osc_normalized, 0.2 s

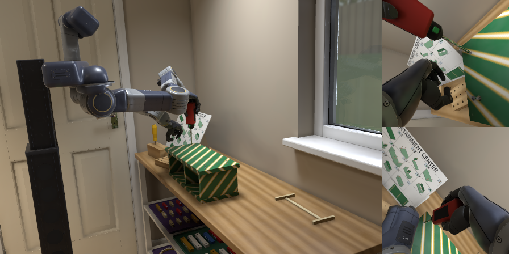R 565 162 1066, 7 2 -100, 93 36 7, 35, tips 1 21 123, 22 68 125, 5 76 126, -14 77 122, -27 68 109. L 501 229 923, 1 40 -92, -93 -34 -16, 8, tips 18 -30 107, 18 -64 108, 6 -43 74, -10 -40 66, -22 -39 59. Base. Camera -62 -1394 1330, 37 91 -20, 92 -39 -6

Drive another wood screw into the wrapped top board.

[0.000, 0.003, 0.081, 0.000, 0.000, 0.000, 0.56, -0.014, -0.023, 0.009, 0.000, 0.000, 0.000, 0.002, 0.007, 0.002, -0.002, -0.010, 0.000, 0.000, 0.000, 0.000, 0.000, 0.000, 0.000, 0.000, 0.000, 0.000, 0.83, 0.000, 0.000, 0.000, 0.000, 0.000, 0.000, 0.000, 0.000, 0.000, 0.000, 0.000, 0.000, 0.000, 0.000, 0.000, 0.000, 0.000, 0.000]
